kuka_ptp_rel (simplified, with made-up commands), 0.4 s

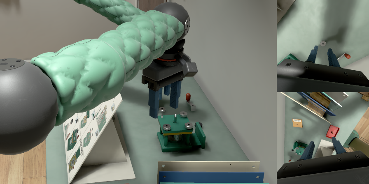R joints 99 37 -99 101 -84 85 113, 789 -110 312, 0 0 -100, -77 -64 0, 58. L joints 84 51 -104 84 88 -71 -11, 861 406 73, 0 0 -100, 71 71 0, 33. Torso joints 750. Camera 647 -1041 845, 8 88 -46, 100 -7 2

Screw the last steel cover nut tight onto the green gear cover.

R: PTP_REL {A1 0.02, A2 0.04, A3 0.01, A4 0.07, A5 -0.01, A6 0.00, A7 0.03}
L: PTP_REL {A1 -0.47, A2 -0.16, A3 0.05, A4 -0.31, A5 -0.21, A6 0.36, A7 -0.07}
